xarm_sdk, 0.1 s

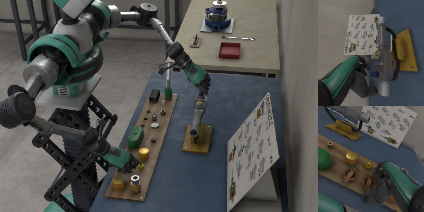R 274 -254 826, 1 25 -97, 100 1 1, 28, tips 16 17 106, 16 76 107, 6 44 74, -10 40 66, -21 39 60. L 534 135 975, 41 29 -87, -61 79 -2, 18, tips 17 -24 106, 17 -70 108, 6 -43 73, -10 -41 64, -21 -39 58. Base. Camera 731 -1568 1969, -19 83 -53, 98 21 -3
right.set_servo_cartesian([273.8, -254.0, 825.8, 179.1, -14.7, 90.9])
right.set_gripper_position(245)
right.move_thumb(16.0, 17.3, 106.4)
right.move_index(16.2, 76.2, 107.3)
right.move_middle(5.9, 43.8, 74.3)
right.move_ring(-9.8, 40.0, 65.8)
right.move_little(-21.0, 38.9, 59.6)
left.set_servo_cartesian([534.1, 134.8, 975.3, -178.7, 30.1, -141.7])
left.set_gripper_position(156)
left.move_thumb(17.0, -23.8, 106.4)
left.move_index(17.3, -69.6, 107.6)
left.move_middle(6.4, -43.1, 73.4)
left.move_ring(-10.2, -40.7, 64.1)
left.move_little(-21.5, -39.0, 57.6)
base.move(0.0, 0.0, 0.0)

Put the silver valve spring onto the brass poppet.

right.set_servo_cartesian([273.7, -254.1, 825.8, 179.1, -14.7, 90.9])
right.set_gripper_position(246)
right.move_thumb(16.1, 17.3, 106.3)
right.move_index(16.0, 76.7, 106.9)
right.move_middle(6.5, 43.0, 73.9)
right.move_ring(-9.8, 40.1, 66.0)
right.move_little(-20.7, 38.9, 59.6)
left.set_servo_cartesian([520.6, 146.0, 992.3, -178.8, 30.0, -136.1])
left.set_gripper_position(158)
left.move_thumb(16.9, -23.9, 106.3)
left.move_index(17.3, -69.7, 107.5)
left.move_middle(6.4, -43.3, 74.1)
left.move_ring(-10.2, -40.6, 65.9)
left.move_little(-21.3, -39.0, 58.7)
